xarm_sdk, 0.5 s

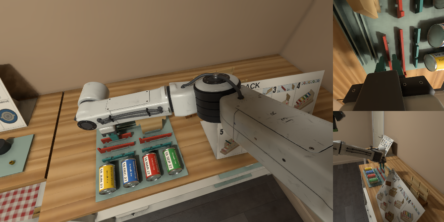R 880 224 56, 0 1 -100, -98 17 0, 22. Base. Camera 510 163 605, 56 -27 -79, -43 -90 0
arm.set_servo_cartesian([879.6, 223.8, 55.6, -180.0, 0.3, -100.0])
arm.set_gripper_position(194)
base.move(0.0, 0.0, 0.0)

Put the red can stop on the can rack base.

arm.set_servo_cartesian([879.1, 223.8, 35.1, -180.1, -0.1, -100.0])
base.move(0.1, 0.1, 0.0)
